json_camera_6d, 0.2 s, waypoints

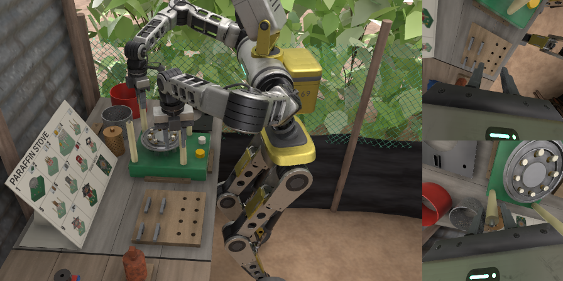R -260 -141 1445, -1 80 60, 43 55 -72, 34. L -106 9 1145, 0 80 60, 99 -10 13, 37. Base. Camera 947, 0 -80 -60
{"right": {"position": [-0.260, -0.141, 1.445], "rotation": [0.901, -0.256, 0.352, 0.435, 0.546, -0.716], "gripper": 0.034}, "left": {"position": [-0.106, 0.009, 1.145], "rotation": [-0.162, -0.594, 0.788, 0.987, -0.097, 0.130], "gripper": 0.037}, "base": [0.000, 0.000, 0.000]}

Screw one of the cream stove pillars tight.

{"right": {"position": [-0.261, -0.141, 1.446], "rotation": [0.734, -0.404, 0.546, 0.679, 0.446, -0.583], "gripper": 0.034}, "left": {"position": [-0.105, -0.008, 1.159], "rotation": [-0.571, -0.496, 0.654, 0.821, -0.345, 0.455], "gripper": 0.037}, "base": [0.000, 0.000, 0.000]}
